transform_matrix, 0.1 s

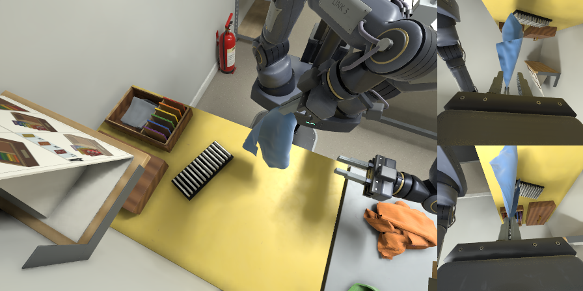R 427 -64 397, 1 -50 -86, 100 1 0, 2. L 427 140 236, 1 -100 -9, 100 1 0, 30. Base. Camera 740 -70 801, -36 -21 -91, -43 90 -4
right matrix: -0.002 1.000 0.006 0.427 0.864 0.005 -0.504 -0.064 -0.504 0.004 -0.864 0.397; gripper: 0.002
left matrix: -0.001 1.000 0.011 0.427 0.090 0.011 -0.996 0.140 -0.996 0.000 -0.090 0.236; gripper: 0.030
base: 0.000 0.000 0.000

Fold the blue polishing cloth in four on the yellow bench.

right matrix: -0.004 1.000 0.007 0.427 0.863 0.007 -0.504 -0.064 -0.504 0.004 -0.863 0.397; gripper: 0.000
